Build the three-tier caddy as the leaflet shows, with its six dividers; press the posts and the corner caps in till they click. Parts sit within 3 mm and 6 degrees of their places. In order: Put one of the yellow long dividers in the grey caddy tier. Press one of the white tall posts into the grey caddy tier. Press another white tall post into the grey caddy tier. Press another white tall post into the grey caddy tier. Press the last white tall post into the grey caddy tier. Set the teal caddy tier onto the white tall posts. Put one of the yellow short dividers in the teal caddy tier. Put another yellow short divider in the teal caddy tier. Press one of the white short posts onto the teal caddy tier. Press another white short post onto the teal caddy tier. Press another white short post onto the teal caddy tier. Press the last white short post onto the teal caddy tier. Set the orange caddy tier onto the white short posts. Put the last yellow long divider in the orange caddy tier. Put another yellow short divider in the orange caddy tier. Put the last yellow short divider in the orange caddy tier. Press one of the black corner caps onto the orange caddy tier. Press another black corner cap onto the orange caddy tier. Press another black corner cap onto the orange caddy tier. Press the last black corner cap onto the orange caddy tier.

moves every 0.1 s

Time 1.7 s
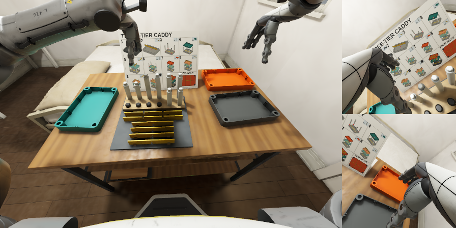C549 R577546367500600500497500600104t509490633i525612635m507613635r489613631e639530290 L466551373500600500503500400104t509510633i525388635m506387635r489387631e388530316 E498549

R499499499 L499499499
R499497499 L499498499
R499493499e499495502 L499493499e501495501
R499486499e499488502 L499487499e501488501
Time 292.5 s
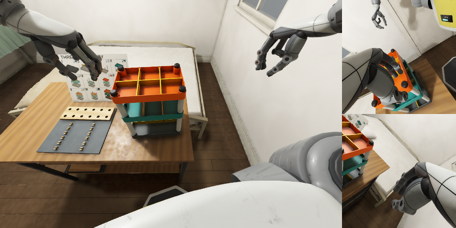C552 R573551335499600500472499596019t516533634i526568635m506568636r490543571e645518255 L437549324504600502401505490044t514479634i525419635m507419635r489456571e358543271 E483552

L465489471e482493464
L468491474e485493467
L474493479e489495473
L483496486e494497484
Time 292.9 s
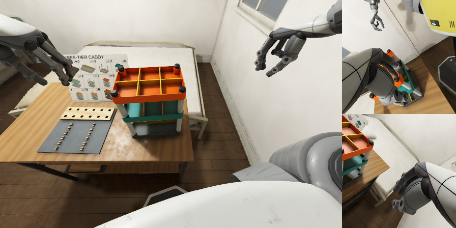C552 R573551335499600501472499596019t516533634i526568635m506568636r490543571e645518255 L425546314505600502401505490044t514479634i525419635m507419635r489456571e352541258 E483552

L492498493e498499494
Le500500500
hold
hold
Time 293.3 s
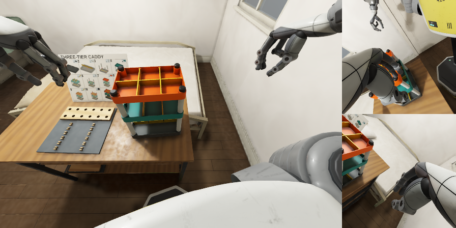C552 R573551335499600500472499596019t516533634i526568635m506568636r490543571e645518255 L424545314504600501401504490044t514479634i525419635m507419635r489456571e351541255 E483552

hold
hold
hold
hold
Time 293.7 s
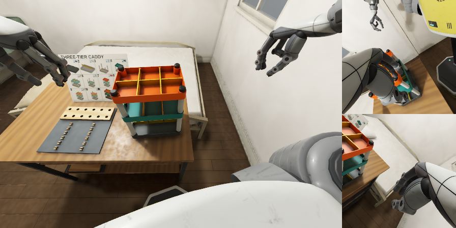C552 R573551335499600501472499596019t516533634i526568635m506569636r490543571e645518255 L424545314504600501401504490044t514479634i525419635m507419635r489456571e351541256 E483552

hold
hold
hold
hold
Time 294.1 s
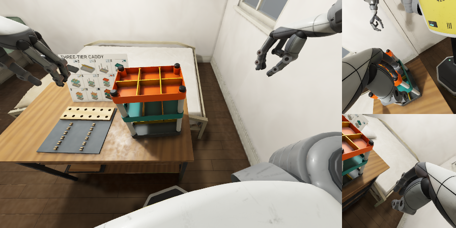C552 R573551335499600500472499596019t516533634i526568635m506568636r490543571e645518255 L424545314504600501401504490044t514479634i525419635m507419635r489456571e351541256 E483552

done
